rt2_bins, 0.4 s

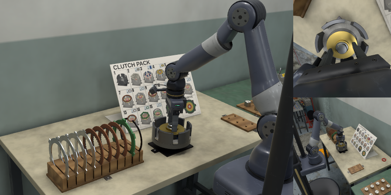R 441 127 96, 0 0 -100, 90 -45 0, 64. Base. Camera -586 985 749, 76 -53 -38, -56 -83 5

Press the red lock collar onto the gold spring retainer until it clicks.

0 141 111 154 131 123 104 107 128 128 128
